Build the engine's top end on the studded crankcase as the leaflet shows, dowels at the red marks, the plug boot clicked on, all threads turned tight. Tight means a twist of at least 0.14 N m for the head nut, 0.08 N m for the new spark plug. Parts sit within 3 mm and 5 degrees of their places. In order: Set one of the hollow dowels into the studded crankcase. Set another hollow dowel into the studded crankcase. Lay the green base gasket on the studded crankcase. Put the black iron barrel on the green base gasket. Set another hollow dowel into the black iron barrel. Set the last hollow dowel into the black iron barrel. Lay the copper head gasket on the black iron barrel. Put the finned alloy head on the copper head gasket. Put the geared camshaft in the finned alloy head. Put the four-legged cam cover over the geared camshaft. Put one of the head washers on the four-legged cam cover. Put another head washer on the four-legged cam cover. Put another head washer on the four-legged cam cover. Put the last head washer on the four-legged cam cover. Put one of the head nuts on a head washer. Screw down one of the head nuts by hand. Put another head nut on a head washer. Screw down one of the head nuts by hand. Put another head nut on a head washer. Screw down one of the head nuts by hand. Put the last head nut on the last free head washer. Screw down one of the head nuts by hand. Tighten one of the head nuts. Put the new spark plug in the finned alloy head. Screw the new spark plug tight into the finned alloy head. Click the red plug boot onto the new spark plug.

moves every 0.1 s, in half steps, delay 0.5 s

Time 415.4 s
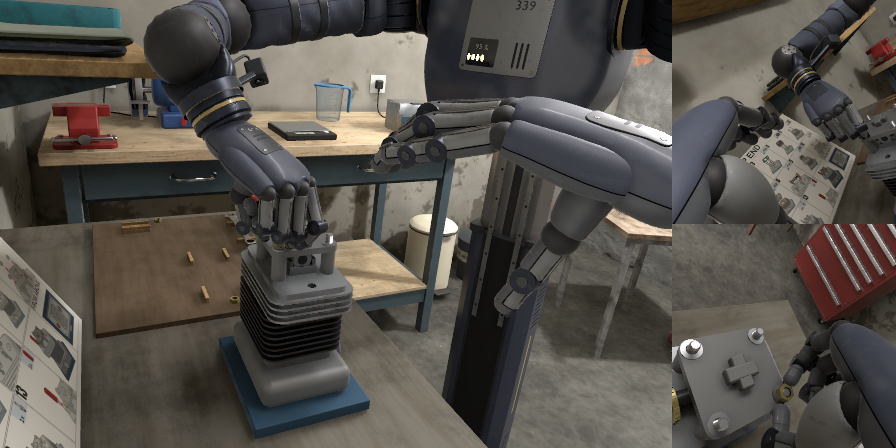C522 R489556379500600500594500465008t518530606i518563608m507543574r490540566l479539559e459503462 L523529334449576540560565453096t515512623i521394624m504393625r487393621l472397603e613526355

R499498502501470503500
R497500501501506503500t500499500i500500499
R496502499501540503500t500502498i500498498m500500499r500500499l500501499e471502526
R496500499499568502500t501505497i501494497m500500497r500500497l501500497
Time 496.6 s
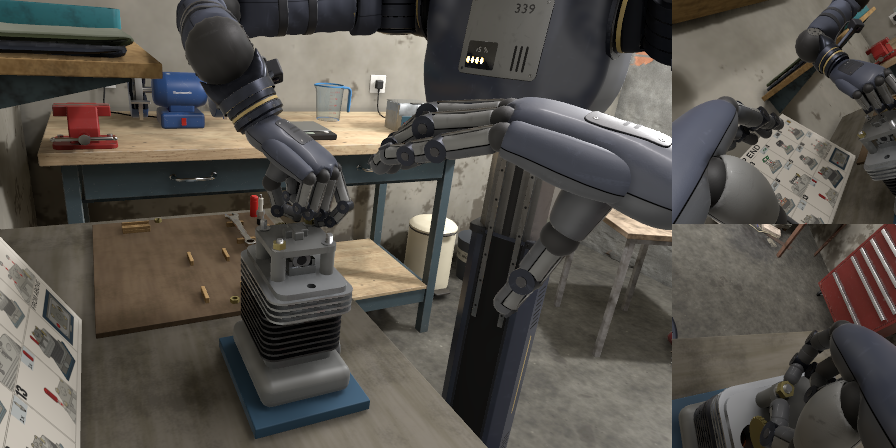C522 R496557397500600501598500479006t520533605i518564607m507545563r490542556l478542551e451498476 L523529333449576540560565453096t515512623i521394624m504393625r487393621l472397603e613526355

Rt499505498i501496498m500500505r500499504l500499504
R500500500499510502500t499508497i501493497m500500497r500500497l500500497e495492503
R501500498499544502500t499507497m500500497r500500497l501500497
R499500497500572500500t499505498i501494498m500500497r500500497l501501498
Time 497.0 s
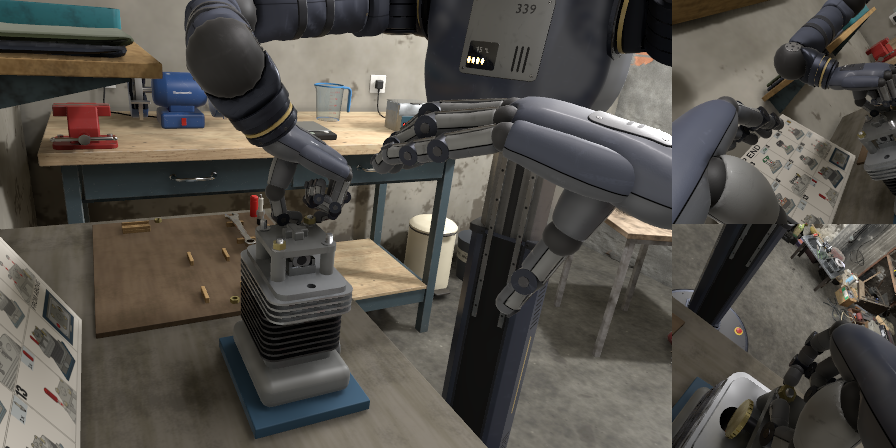C522 R497557397500600500585500553005t520533605i518563607m507544563r490542556l478542551e460499458 L524529333449576540560565453096t515512623i521394624m504393625r487393621l472397603e613526355

R497500497500592500500i501495498m500500497r500500497l501501498e459504571
R497500497500606500500i501495498
R495500496500610500500m500500497r500501497l500500498e458494594
R495500496500612500500t501504498m500500497l500500498
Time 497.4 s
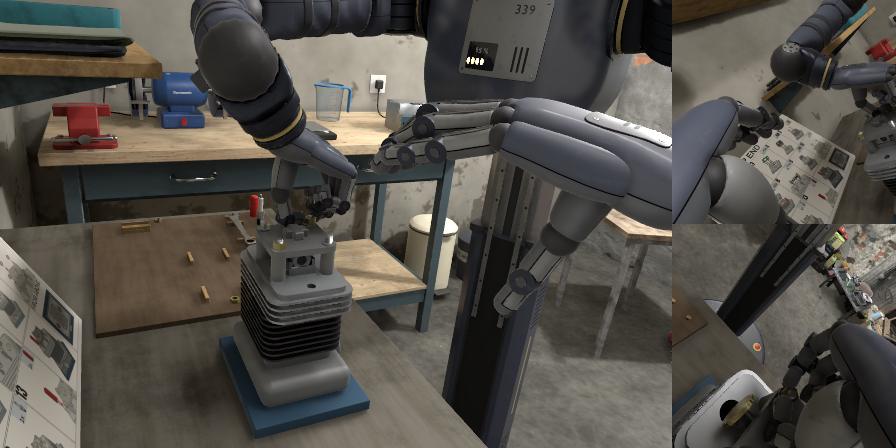C522 R497557398500600500576500565001t519537604i518561606m507544570r490541563l479539557e463498453 L523529334449576540560565453096t515512623i521394624m504393625r487393621l472397603e613526355

R494498494498604499500m500501498l500501498e472468575
R494500494498590499500m500501498r499501499l500501499e481456555
R491500495498580499500r499501499e488454538
R491500495498574499500m500501499r499501499l500501499e492462525
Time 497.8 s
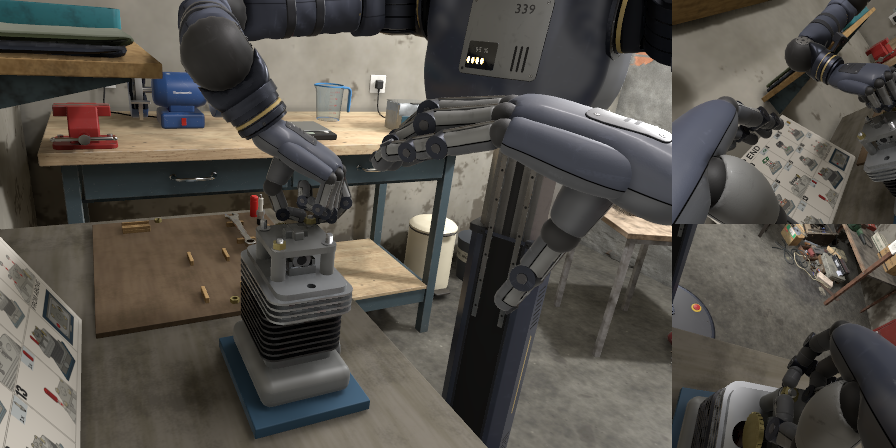C522 R497557398499600501600501496000t518538604i519560606m507543566r491540559l479540553e455499468 L524529334449576540560565453096t515512623i521394624m504393625r487393621l472397603e613526355

R491500495498570499500e496488520 Le498498499
R491500495498566499500r500501499e497528518 Le500498500
R489500495498560499500t500502499i500498499e500544513
R487498494498550499500t500501500i500501500r500500501l500499501
